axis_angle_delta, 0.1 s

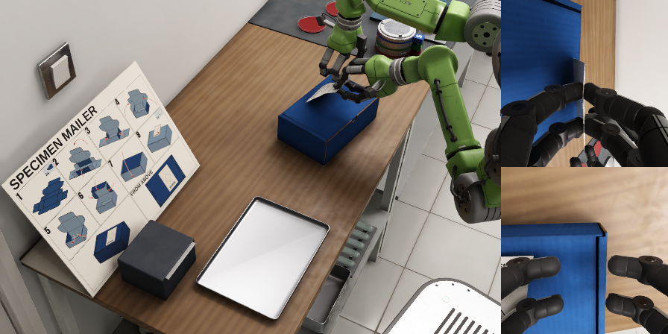R 579 -47 108, 3 0 -100, 0 -100 0, 36, tips 19 -26 131, 18 26 130, -18 26 130, -18 -26 130. L 516 40 159, 81 11 -57, 57 2 82, 0, tips 18 4 146, 18 -6 146, -18 -5 145, -18 5 145. Base. Camera -105 1095 1129, 45 -52 -72, -75 -66 0

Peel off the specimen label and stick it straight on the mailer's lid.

right position: 0.0 2.4 -0.4; rotation: 0.37 -0.92 0.11 0.4; gripper: 3.6; thumb: 0.0 -0.1 0.0; index: 0.0 0.0 0.0; middle: 0.0 0.0 0.0; ring: 0.0 0.0 0.0
left position: -0.2 -0.1 -1.5; rotation: -0.59 0.19 -0.79 0.3; thumb: 0.0 -2.2 -1.3; index: 0.0 3.1 -2.0; middle: 0.0 2.7 -1.7; ring: 0.0 -2.6 -1.6
base: 0.0 0.0 0.0
